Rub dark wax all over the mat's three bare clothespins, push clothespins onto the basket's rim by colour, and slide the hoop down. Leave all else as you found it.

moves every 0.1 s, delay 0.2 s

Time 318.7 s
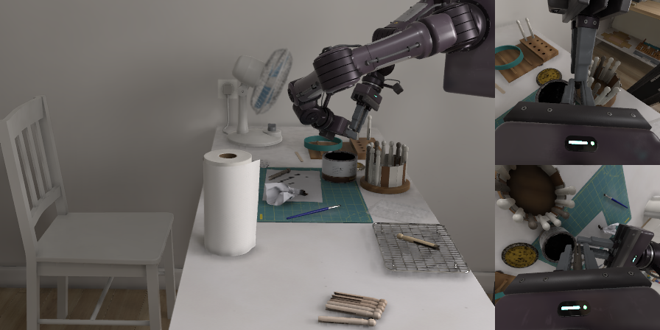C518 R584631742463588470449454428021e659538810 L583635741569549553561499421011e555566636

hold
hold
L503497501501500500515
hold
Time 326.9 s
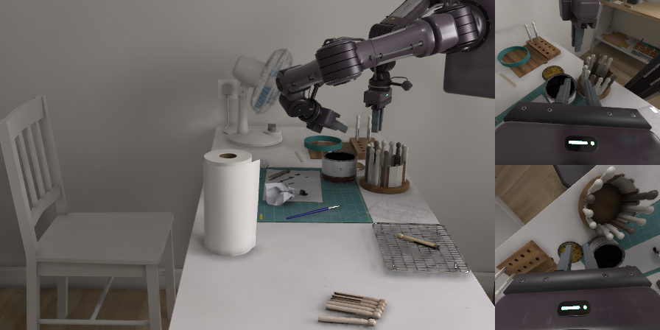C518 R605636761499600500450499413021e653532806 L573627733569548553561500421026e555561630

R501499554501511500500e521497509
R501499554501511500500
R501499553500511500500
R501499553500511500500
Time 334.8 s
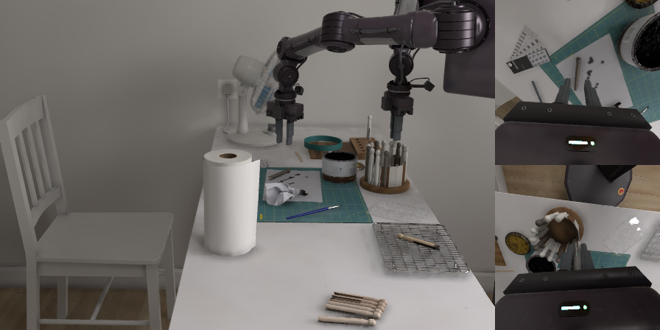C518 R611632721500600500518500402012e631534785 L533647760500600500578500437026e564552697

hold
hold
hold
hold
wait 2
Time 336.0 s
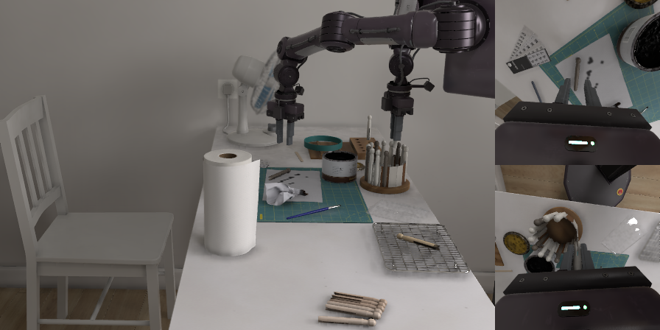C518 R611632721500600500518500402012e631534785 L533647760500600500578500437026e564552697

R500512500
R500520499 L502499499
R501526500
R502524500
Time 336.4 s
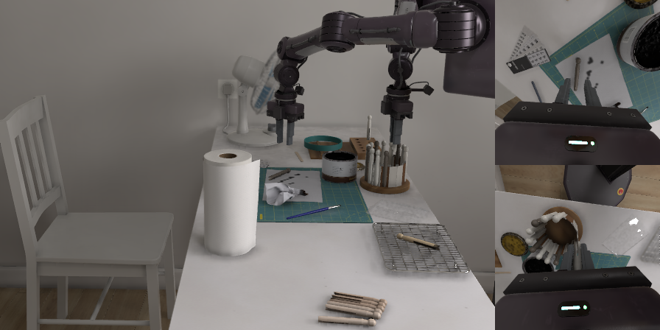C518 R610636721500600499518499402012e631536785 L533646760500600500578500437026e564552697

R501519500
R502516500
R502513501
R502514501
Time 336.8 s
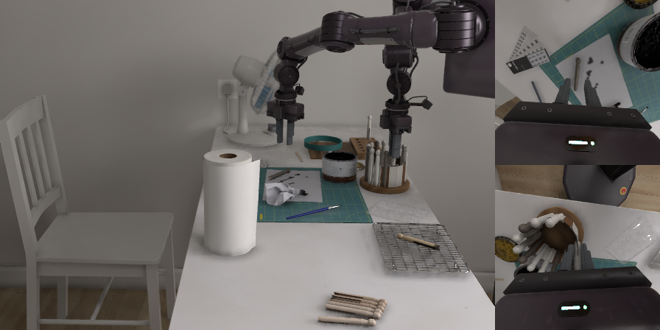C518 R610645721500600500518500402012e629542783 L533647760500600500578500437026e564552697

R502520501
R501520501
R501517501
R502512501
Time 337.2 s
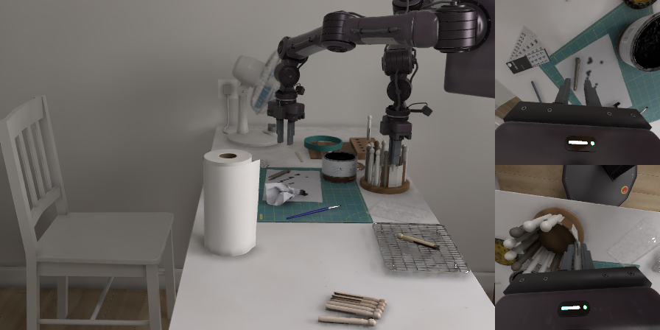C518 R611651721499600499518499402012e629545783 L533646760500600500578500437026e564552697

R502508501501500500500
hold
hold
R502509502
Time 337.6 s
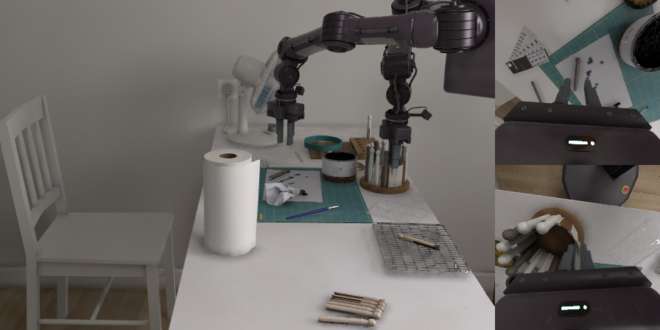C518 R610653721499600500518500402012e629547782 L533646760500600500578500437026e564552697

R502512501
R502517501
R502520501
R502521501
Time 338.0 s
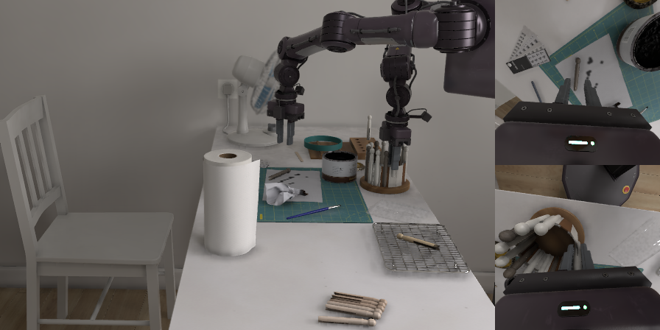C518 R610655721499600500518500402012e628548782 L533646760500600500578500437026e564552697

R502521501
R502518501
R502515501
R502511501
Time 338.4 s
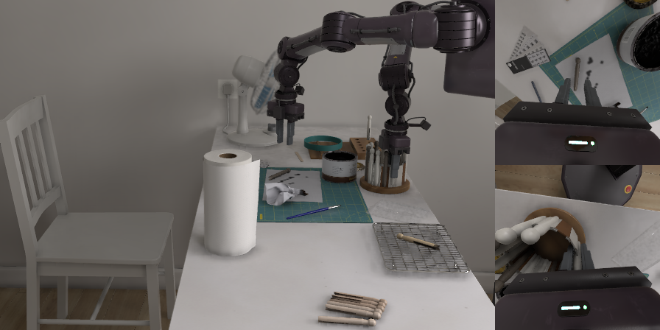C518 R610661721499600500518500402012e628552781 L533646760500600500578500437026e564552697

hold
hold
R502505501
R501501500500500500510
R501500500500500500509
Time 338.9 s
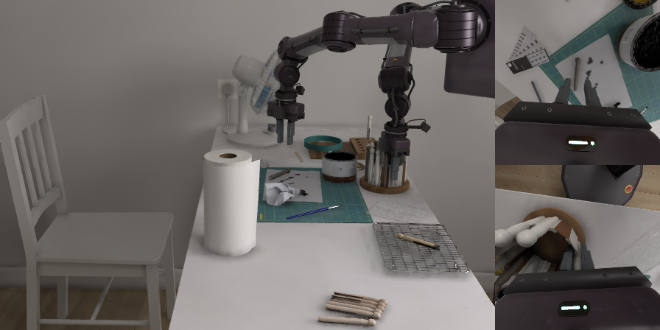C518 R610662721499600500518500402012e628553780 L533646760500600500578500437026e564552697

hold
hold
hold
hold
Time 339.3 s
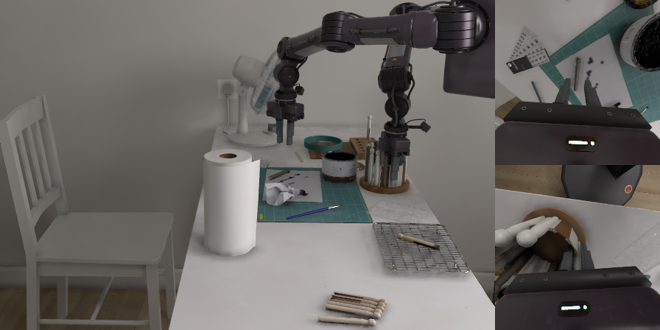C518 R610662721499600500518500402012e628553781 L533646760500600500578500437026e564552697

R501498500 L501500498
R501492500 L498505494
R501483499 L494511489
R501468499e502479506 L488521482
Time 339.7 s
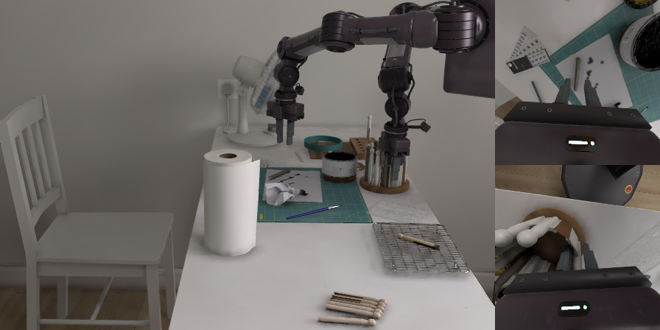C518 R610662721500600500518500402021e628552781 L533646760500600500578500437026e564552697

R501456500e504471507 L483530475
R501456501500501500500e506473509 L483532474
R501462504500502500500e508477510 L486529478
R502475513500505500500 L492523487
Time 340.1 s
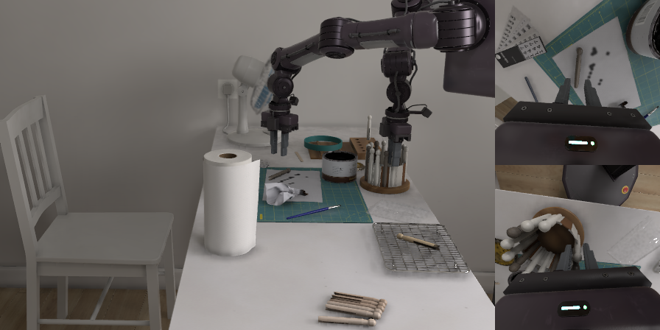C518 R610651721499600500518500402021e629544783 L528654755500600500578500437026e563556694

R502488524500509500500 L497518494
R503496536500513500500 L501515498
R503499546500517500500 L502512499
R503500551500519500500 L503507500
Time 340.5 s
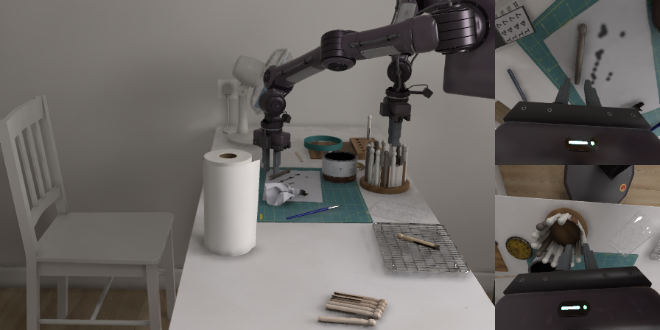C518 R610637726499600500510500401021e634537789 L522667747500600500578500437026e564564694

R504500553500520500500 L503502498500500500474
R503500553500520500500 L503499498
R503499553500520500500
R503499553500520499500e535497518
